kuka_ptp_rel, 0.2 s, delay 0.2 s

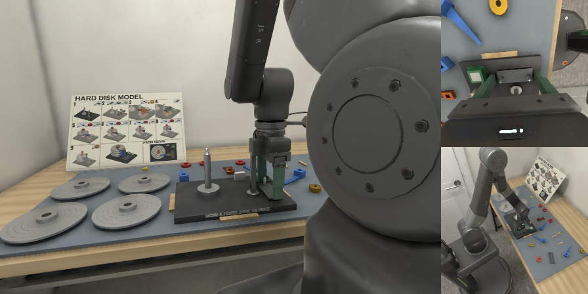R joints 4 36 116 0 28 96, 394 -89 46, 0 0 -100, -99 17 0, 86. Torso joints 476. Base. Camera -23 175 261, 92 -32 -24, -34 -94 -3

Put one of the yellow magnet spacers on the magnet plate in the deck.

PTP_REL {A1 3.68, A2 1.94, A3 -7.95, A4 0.00, A5 5.80, A6 -12.55}
